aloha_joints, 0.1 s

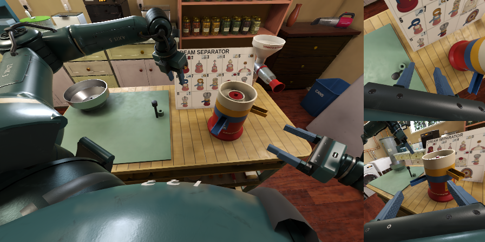R joints 78 65 -104 115 12 20 -122, 443 -93 196, 31 93 -17, 95 -32 0, 99. L joints 98 64 -90 106 -97 79 38, 509 308 231, 34 -3 -94, -8 -100 1, 44. Torso joints 441. Base. Head 31 48. Camera 97 40 527, 58 34 -74, 51 -86 0
[1.705, 1.117, -1.576, 1.843, -1.689, 1.386, 0.662, 0.40, 1.357, 1.129, -1.810, 2.003, 0.204, 0.350, -2.133, 0.90, 0.441, 0.000, 0.000, 0.000, 0.534, 0.838]

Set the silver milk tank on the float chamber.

[1.685, 1.235, -1.574, 1.863, -1.722, 1.393, 0.686, 0.40, 1.357, 1.129, -1.810, 2.002, 0.204, 0.349, -2.133, 0.90, 0.441, 0.000, 0.000, 0.000, 0.533, 0.838]
